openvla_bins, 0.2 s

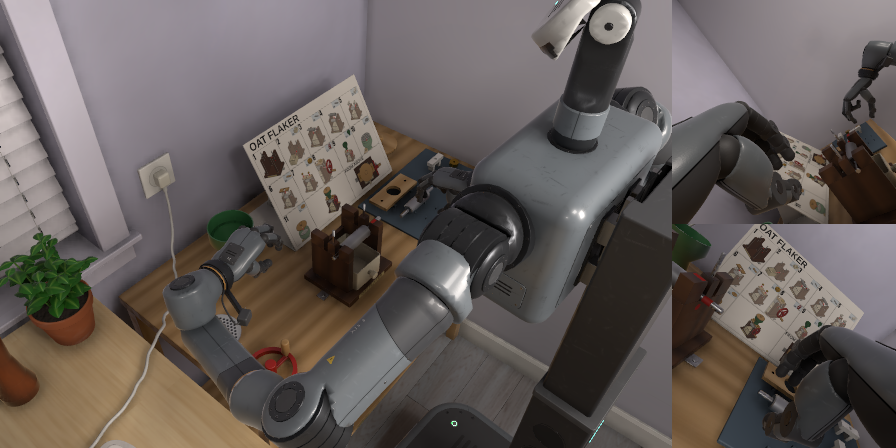R 235 -50 1436, -24 55 80, -73 -64 22, 42, tips 17 18 123, 26 76 125, 6 76 124, -13 40 66. L -129 59 1155, 33 12 94, -36 93 0, 20, tips 17 -28 123, 25 -65 125, 6 -65 124, -13 -40 66. Base. Camera 1090, 0 -72 -69

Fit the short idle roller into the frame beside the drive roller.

130 111 159 119 134 120 111 128 128 128 128 128 128 128 128 128 128 128 128 128 128 128 128 128 128 56 128 128 128 128 128 128 128 128 128 128 128 128 128 128 128
